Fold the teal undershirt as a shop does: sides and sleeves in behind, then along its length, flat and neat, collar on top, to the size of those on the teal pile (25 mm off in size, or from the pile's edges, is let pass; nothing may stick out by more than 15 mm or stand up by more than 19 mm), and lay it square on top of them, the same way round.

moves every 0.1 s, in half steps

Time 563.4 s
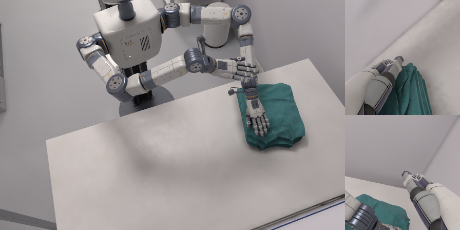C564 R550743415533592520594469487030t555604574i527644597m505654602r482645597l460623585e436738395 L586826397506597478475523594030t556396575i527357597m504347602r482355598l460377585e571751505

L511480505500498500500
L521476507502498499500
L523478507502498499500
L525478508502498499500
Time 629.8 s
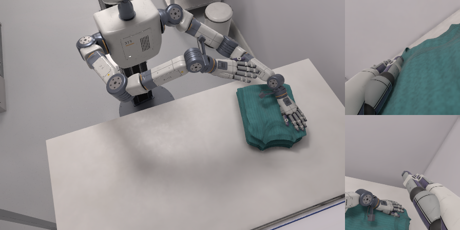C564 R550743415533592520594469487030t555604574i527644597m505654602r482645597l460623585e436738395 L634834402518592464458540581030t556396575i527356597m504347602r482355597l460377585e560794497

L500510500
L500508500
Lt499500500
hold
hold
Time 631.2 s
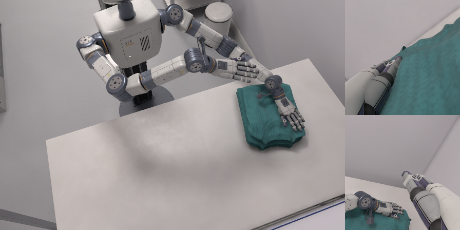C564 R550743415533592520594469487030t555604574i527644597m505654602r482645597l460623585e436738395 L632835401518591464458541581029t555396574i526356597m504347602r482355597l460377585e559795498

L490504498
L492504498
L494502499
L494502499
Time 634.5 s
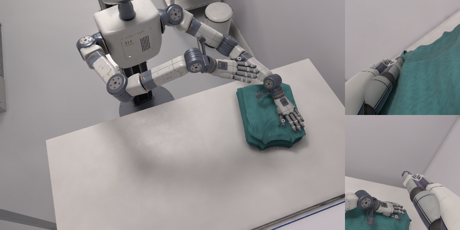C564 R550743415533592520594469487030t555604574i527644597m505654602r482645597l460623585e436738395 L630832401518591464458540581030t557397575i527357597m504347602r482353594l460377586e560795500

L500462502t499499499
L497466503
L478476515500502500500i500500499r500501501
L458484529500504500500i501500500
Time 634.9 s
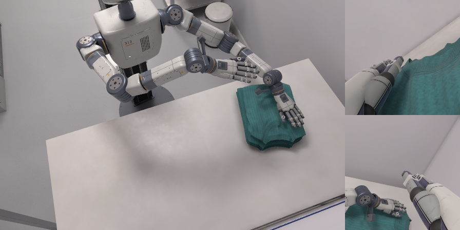C564 R550743415533592520594469487030t555604574i527644597m505654602r482645597l460623585e436738395 L627826403518592464459540582030t556396575i526357597m504347602r483355597l460377586e561794505

L449486535499504498500
L449484535499504498500
L447486535500506500500i500500499
L449488535i500499499
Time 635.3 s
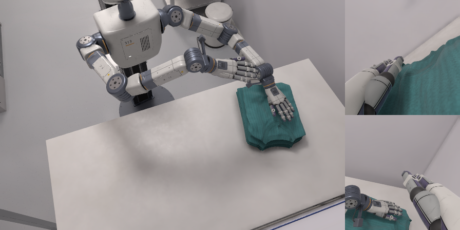C564 R550743415533592520594469487030t555604574i527644597m505654602r482645597l460623585e436738395 L617822410519591463462542583030t556396575i527356597m504347602r482355598l460377586e562794520

L449488535500504500500i499500500
L451488534500504500500
L456496531500504500500i500501500
L461502528500504500500i500501500
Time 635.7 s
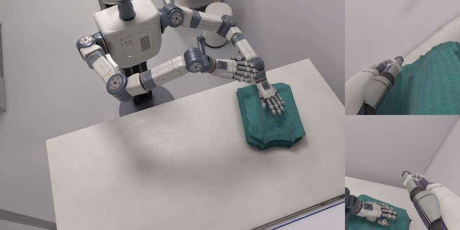C564 R550743415533592520594469487030t555604574i527644597m505654602r482645597l460623585e436738395 L605821418518591462465542584030t556396575i527357597m504347602r482355598l460377586e561792532

L463506526500506502500
L465506525
L465504527500504500500
L463504526502504500500
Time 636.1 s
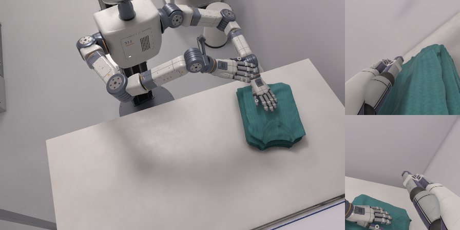C564 R550743415533592520594469487030t555604574i527644597m505654602r482645597l460623585e436738395 L598821423517591462467542585029t556396575i527357597m504347602r482355598l460377586e560789541

L463506526502504500500e498476534
L463506526500504500500
L465506527500504500500
L468504523500504502500
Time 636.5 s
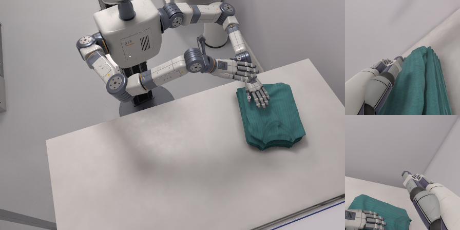C564 R550743415533592520594469487030t555604574i527644597m505654602r482645597l460623585e436738395 L590823429516591461469542586029t556396575i527357597m504347602r482355598l460377586e559784548

L480502514
hold
hold
hold
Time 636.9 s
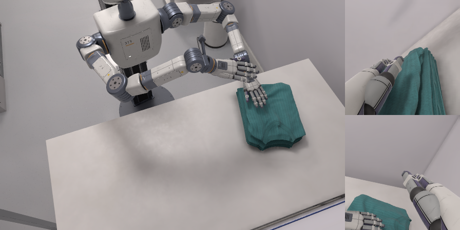C564 R550743415533592520594469487030t555604574i527644597m505654602r482645597l460623585e436738395 L588823430515591461470542586029t556396575i527357597m504347602r482355598l460377586e559783550

L500500500
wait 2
L501500502
hold
L500500500
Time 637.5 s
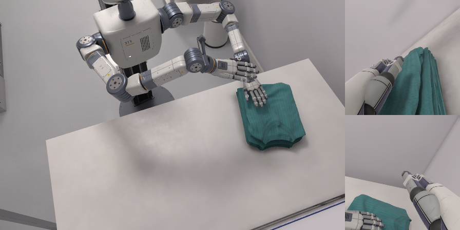C564 R550743415533592520594469487030t555604574i527644597m505654602r482645597l460623585e436738395 L588823430515591461470542586029t556396575i527357597m504347602r482355598l460377586e559783551

hold
L500500500
L500502502
L499506504
L497510505
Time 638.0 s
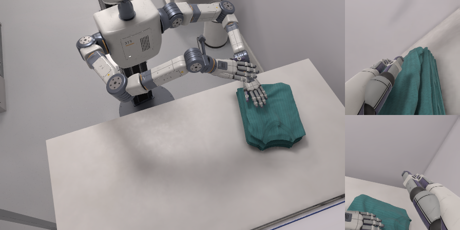C564 R550743415533592520594469487030t555604574i527644597m505654602r482645597l460623585e436738395 L588823430515591461470542586029t556396575i527357597m504347602r482355598l460377586e559783551

L497512505498502500500
L497512505
L499512506
L499508504500500502500
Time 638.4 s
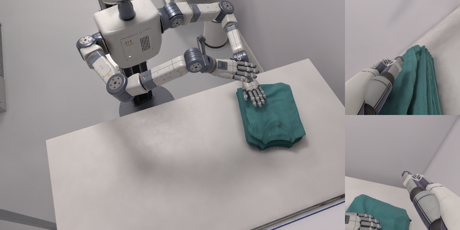C564 R550743415533592520594469487030t555604574i527644597m505654602r482645597l460623585e436738395 L587825431515590460471543586029t556396575i527357597m504347602r482355598l460377586e558783552

hold
hold
hold
L500504500
L498508500
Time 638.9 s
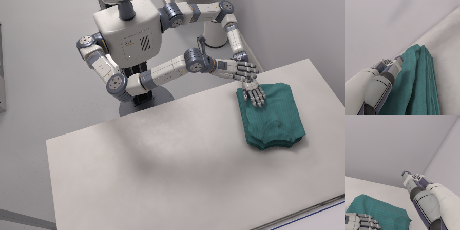C564 R550743415533592520594469487030t555604574i527644597m505654602r482645597l460623585e436738395 L587826432514591460470543586029t556396575i527357597m504347602r482355598l460377586e558783552

L498510500
L500512500
L500512502
L498510501500502502500
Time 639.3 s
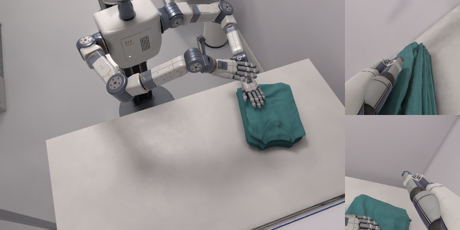C564 R550743415533592520594469487030t555604574i527644597m505654602r482645597l460623585e436738395 L587829432514591460470543586029t556396575i527357597m504347602r482355598l460377586e557785552

L498510501
L500512500502500500500
L498512500
L498510500
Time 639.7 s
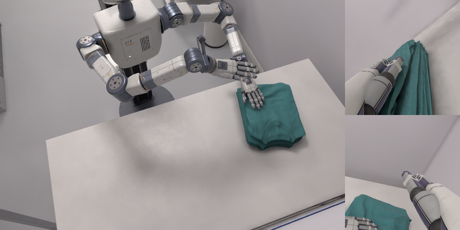C564 R550743415533592520594469487030t555604574i527644597m505654602r482645597l460623585e436738395 L587831432513591460471542586029t556396575i527357597m504347602r482355598l460377586e557786552

L496512501
L496512501
L496510499
L496512499
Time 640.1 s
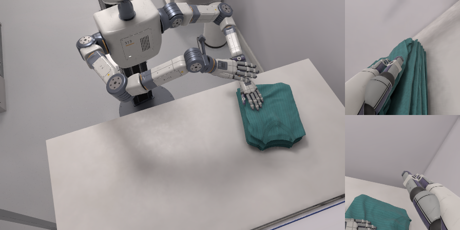C564 R550743415533592520594469487030t555604574i527644597m505654602r482645597l460623585e436738395 L586833432513591460470542586030t556396575i527357597m504347602r482355598l460377586e556788552

L496512499
L496512499
L498514500i500500501m501500500
L498514501
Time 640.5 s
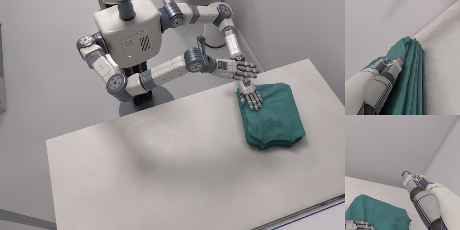C564 R550743415533592520594469487030t555604574i527644597m505654602r482645597l460623585e436738395 L585835432514591460470542586030t556396575i526356596m504346601r482355597l460377585e555790551

L498516501m501501502
L498518500i501502502m501502503
L500520500i501502503m501503504
L500522502m501504505r500503503
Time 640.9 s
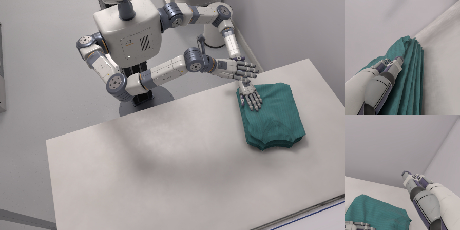C564 R550743415533592520594469487030t555604574i527644597m505654602r482645597l460623585e436738395 L585837432514590458471544585032t556396575i527355595m504344599r482353595l460377585e554792551

L498526501i501503504m502505506r500503504
L498528500i501502503m502506507l500501500
L498532501m502507508r501504505
L498534501i501503503r501505506
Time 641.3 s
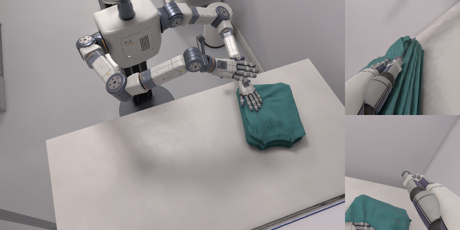C564 R550743415533592520594469487030t555604574i527644597m505654602r482645597l460623585e436738395 L585838431515589457471546584033t556396575i527354594m504343598r482353594l460377584e553793552

L498538501t500499499m502508509r501506507
L498540501i501504504m502509510l500501502
L497544503m502510511r501507508
L497548503t501500500r501508508
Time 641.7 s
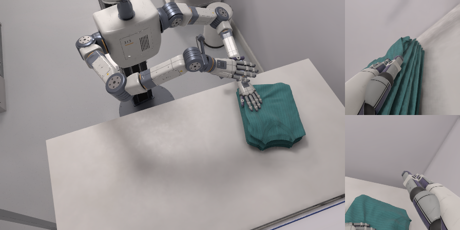C564 R549743416533592520594469487030t555604574i527644597m505654602r482645597l460623585e436738395 L585838431516588455472548583032t556396574i527354594m504343598r482353594l460376584e552795551

L505504497502500500500i501504503m503511512r501508509l500502503
Li501504503m503512513r501509509
Lt498500501i501502500r501507507l500502502
Li500500498l500501500
